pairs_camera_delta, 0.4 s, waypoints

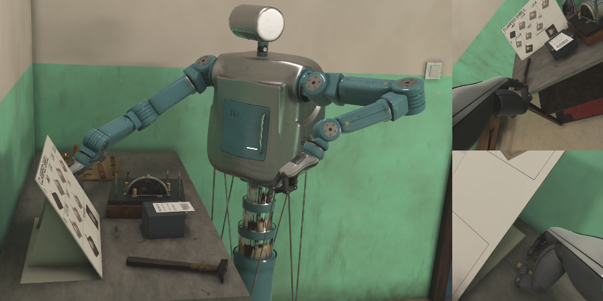R -504 171 1830, 4 100 3, -92 5 -38, 12, tips 18 28 106, 18 66 107, 7 44 74. L 179 138 1647, -6 96 26, 83 -10 55, 0, tips 33 -78 95, 29 -110 121, 5 -40 64. Base. Camera 1535, 6 -96 -26

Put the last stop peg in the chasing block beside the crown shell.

R: position x=-3 y=+36 z=+8 rotation rx=-0.2 ry=+0.0 rz=+0.4 grip=+1 thumb thumb_x=+0 thumb_y=+0 thumb_z=+0 middle middle_x=+0 middle_y=+0 middle_z=+0 | L: position x=+0 y=+0 z=+0 thumb thumb_x=+0 thumb_y=+0 thumb_z=+0 index index_x=+0 index_y=+0 index_z=+0 middle middle_x=+0 middle_y=+0 middle_z=+0 | base forward=+0 left=+0 turn_left=+0.0
